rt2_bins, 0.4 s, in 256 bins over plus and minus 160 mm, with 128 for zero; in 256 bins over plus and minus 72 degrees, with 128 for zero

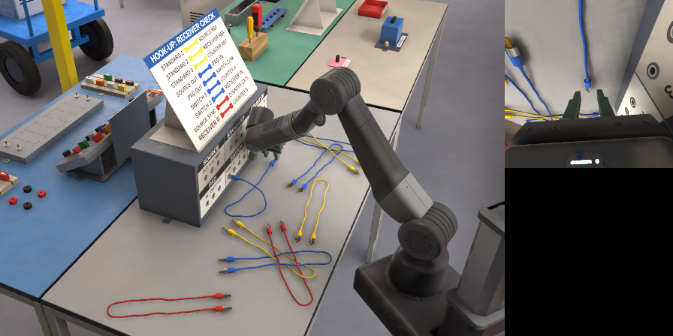R 689 121 48, 30 -36 -88, 77 63 0, 30. Camera -656 863 1136, 72 -36 -60, -44 -90 0

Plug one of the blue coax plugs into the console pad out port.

0 129 127 126 128 128 128 186
